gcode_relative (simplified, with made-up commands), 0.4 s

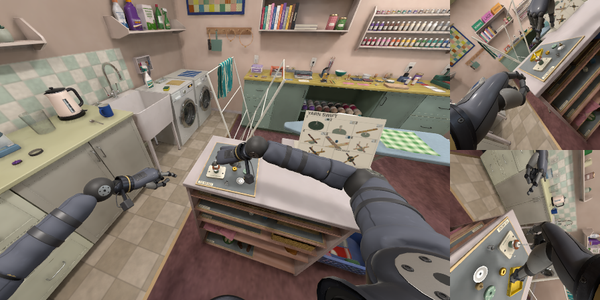R 578 -168 145, 45 -18 -88, 38 93 0, 72, tips 15 -12 123, 15 106 123, 7 44 74, -10 40 66, -22 40 59. L 585 113 99, 20 -29 -94, -54 77 -35, 0, tips 33 -78 95, 29 -109 121, 6 -40 64, -9 -37 59, -22 -37 54. Base. Head -17 40. Camera 132 -25 629, 73 -23 -64, -29 -96 0

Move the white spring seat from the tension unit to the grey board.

T1 G91 G1 X7.9 Y2.7 Z-1.7 A2.2 B2.6 C-3.8 S48.5
T1 M100 (thumb) -0.1 16.6 0.7
T1 M100 (index) -0.1 -17.9 -0.7
